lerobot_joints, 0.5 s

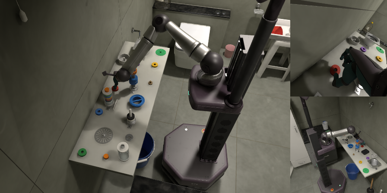R joints 35 76 51 93 64 -70 -26, 620 -91 873, 29 5 -96, 18 -98 0, 33, tips 15 14 110, 15 80 110, 6 44 74, -10 40 66, -21 39 59. Torso joints 784. Base. Camera 285 961 2070, 8 -63 -77, -99 -12 0
{"j1.pos": 35.0, "j2.pos": 75.9, "j3.pos": 51.1, "j4.pos": 92.9, "j5.pos": 64.2, "j6.pos": -70.4, "j7.pos": -26.4, "grip.pos": 34, "thumb_x.pos": 15.2, "thumb_y.pos": 13.8, "thumb_z.pos": 109.8, "index_x.pos": 15.4, "index_y.pos": 80.3, "index_z.pos": 110.4, "middle_x.pos": 6.0, "middle_y.pos": 43.5, "middle_z.pos": 73.9, "ring_x.pos": -9.6, "ring_y.pos": 40.4, "ring_z.pos": 66.0, "little_x.pos": -21.4, "little_y.pos": 39.3, "little_z.pos": 59.4, "t1.pos": 783.9, "forward.pos": 0.0, "left.pos": 0.0, "turn_left.pos": 0.0}

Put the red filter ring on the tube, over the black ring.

{"j1.pos": 33.5, "j2.pos": 79.4, "j3.pos": 48.8, "j4.pos": 90.9, "j5.pos": 61.7, "j6.pos": -69.3, "j7.pos": -24.2, "grip.pos": 35, "thumb_x.pos": 14.4, "thumb_y.pos": 13.2, "thumb_z.pos": 110.1, "index_x.pos": 15.2, "index_y.pos": 79.4, "index_z.pos": 109.6, "middle_x.pos": 6.0, "middle_y.pos": 43.5, "middle_z.pos": 74.0, "ring_x.pos": -9.6, "ring_y.pos": 39.8, "ring_z.pos": 65.5, "little_x.pos": -21.1, "little_y.pos": 39.4, "little_z.pos": 59.9, "t1.pos": 783.8, "forward.pos": -0.1, "left.pos": 0.1, "turn_left.pos": 0.0}
